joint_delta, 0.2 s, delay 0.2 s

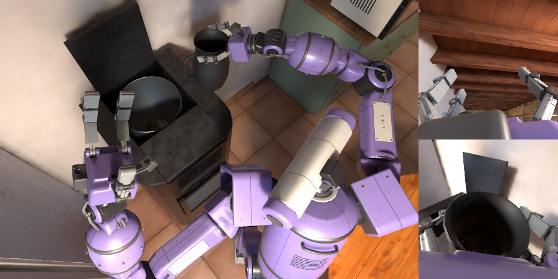R joints 118 32 -67 87 -88 30 15, 561 352 1333, 20 92 -35, 96 -25 -11, 119. L joints -46 50 127 120 71 26 116, 17 412 1765, 27 -33 90, -90 -42 11, 128. Torso joints 484. Camera -160 255 2143, 41 6 -91, 9 -100 -2

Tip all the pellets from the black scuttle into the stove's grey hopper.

R475427541440601515510479 L500499501501500500501500
